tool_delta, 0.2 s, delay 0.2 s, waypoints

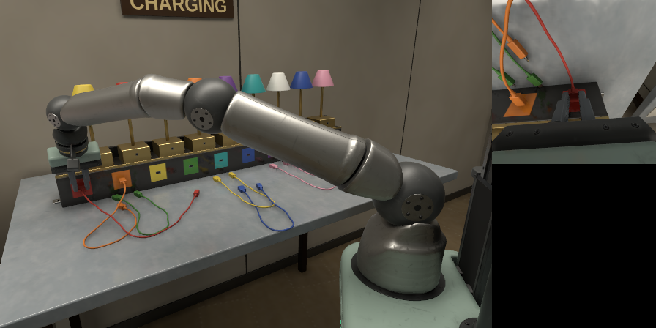R -446 315 798, -20 91 35, -87 0 -50, 17. Base. Camera 377, -1 32 95, 100 3 0

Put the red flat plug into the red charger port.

R496500502499498500483 B500500500
